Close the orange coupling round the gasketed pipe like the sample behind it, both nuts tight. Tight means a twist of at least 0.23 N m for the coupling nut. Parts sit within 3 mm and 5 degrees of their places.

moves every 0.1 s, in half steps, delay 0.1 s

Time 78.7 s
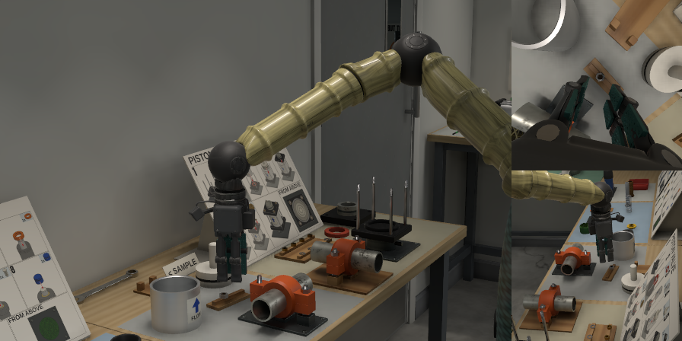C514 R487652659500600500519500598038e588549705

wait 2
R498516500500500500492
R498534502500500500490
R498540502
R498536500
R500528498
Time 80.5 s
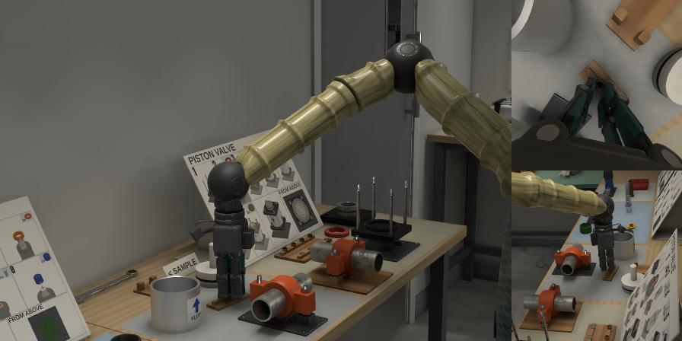C514 R486662659500600500519500598016e585553705

R500468498
R500452498500498500500
R504440498500484500500
R507436495500468500500
R509444493500456500500
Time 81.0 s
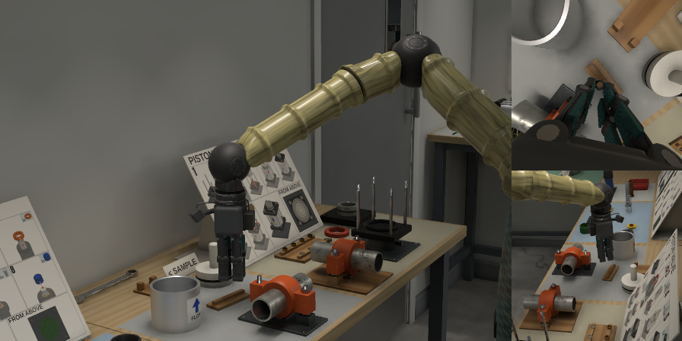C514 R487651659500600500511500599016e588549706

R511458493502446500500
R515468490500436500500
R519474490500432500500
R525480487500430500500
R526482483500428500500
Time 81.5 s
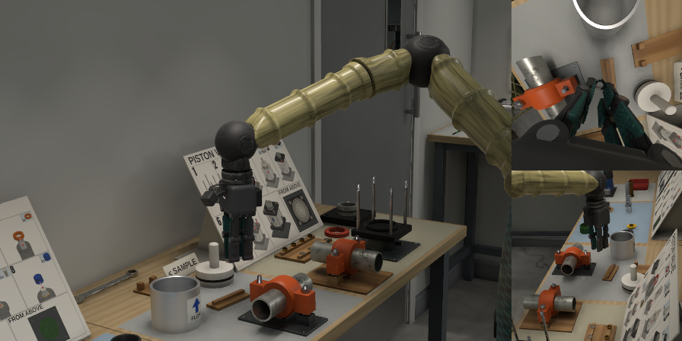C514 R491640656499600500455500589016e594550709

R530486480500430500500
R532488482500432500500
R532490482500440500500
R530492482500450498500
R526502483500462498500
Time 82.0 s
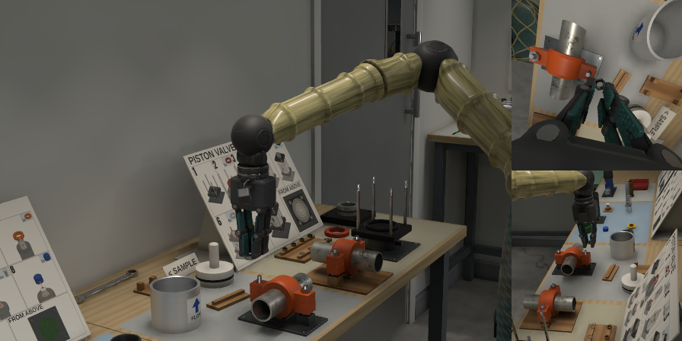C514 R499637652499600500411499546016e599553714

R521512487500472500500
R513522492500484500500
R504526498
R500522498
R500512498
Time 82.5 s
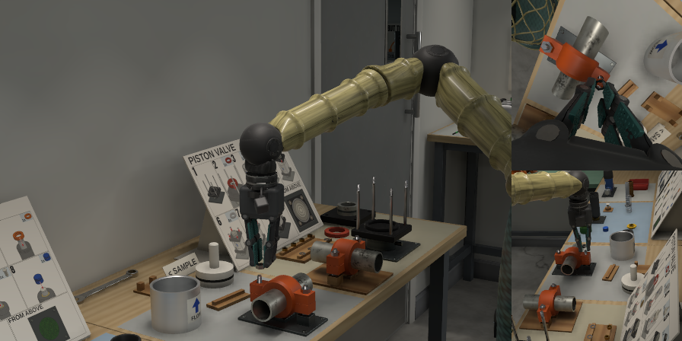C514 R503642649500600500404500530016e600556716

hold
hold
R500500500
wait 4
R500502498
R498506498
R498508498
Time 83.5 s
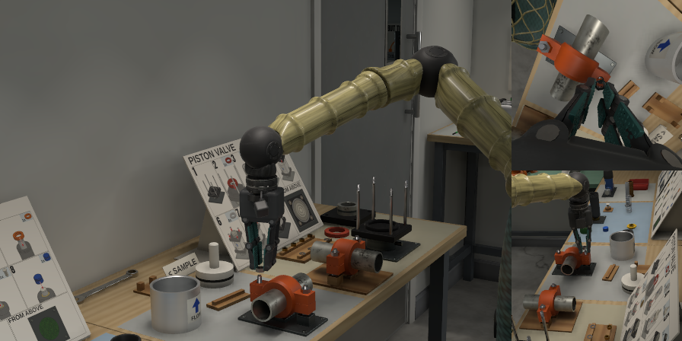C514 R503643649500600500405500530016e600557716

R498508498
R500506498
R500506500
R500506500
R500508500
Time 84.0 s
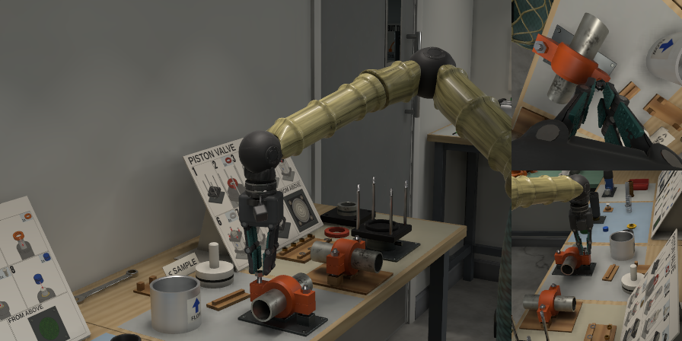C514 R503645649500600500405500530016e599557716

R500508498
R500508498
R500508498
R500500500
hold
